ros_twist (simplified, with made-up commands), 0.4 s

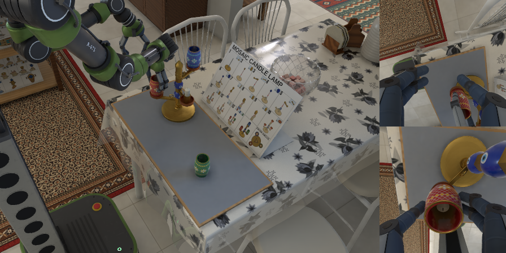R 520 133 915, 1 0 -100, 16 -99 0, 53, tips 0 -36 145, 12 35 147, -12 34 147. L 505 284 988, 0 0 -100, 93 -36 0, 50, tips 0 34 146, 12 -33 146, -12 -33 147. Base. Camera -29 -922 1892, 40 57 -72, 84 -54 3

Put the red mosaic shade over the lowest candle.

right_twist: {linear: {x: 0.001, y: -0.002, z: 0.105}, angular: {x: 0.00, y: 0.00, z: 0.00}}
right_gripper: {position: 0.067}
right_thumb: {thumb_x: 0.000, thumb_y: -0.015, thumb_z: 0.000}
right_index: {index_x: 0.000, index_y: 0.015, index_z: 0.000}
right_middle: {middle_x: 0.000, middle_y: 0.017, middle_z: 0.000}
left_twist: {linear: {x: 0.000, y: 0.000, z: 0.000}, angular: {x: 0.00, y: 0.00, z: 0.00}}
left_gripper: {position: 0.050}
left_thumb: {thumb_x: 0.000, thumb_y: 0.000, thumb_z: 0.000}
left_index: {index_x: 0.000, index_y: 0.000, index_z: 0.000}
left_middle: {middle_x: 0.000, middle_y: 0.000, middle_z: 0.000}
cmd_vel: {linear: {x: 0.000, y: 0.000}, angular: {z: 0.000}}
